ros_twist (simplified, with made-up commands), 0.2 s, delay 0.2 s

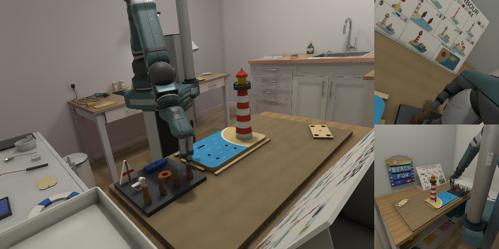R 516 370 952, 0 0 -100, 79 61 0, 11, tips 15 28 124, 16 65 125, 6 44 74. Base. Camera 1003 603 1239, -86 -39 -34, -37 92 -12

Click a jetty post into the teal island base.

twist: {linear: {x: -0.001, y: 0.000, z: -0.006}, angular: {x: 0.00, y: 0.00, z: 0.00}}
gripper: {position: 0.011}
thumb: {thumb_x: 0.000, thumb_y: 0.000, thumb_z: 0.000}
index: {index_x: 0.000, index_y: 0.000, index_z: 0.000}
middle: {middle_x: 0.000, middle_y: 0.000, middle_z: 0.000}
cmd_vel: {linear: {x: 0.000, y: 0.000}, angular: {z: 0.00}}
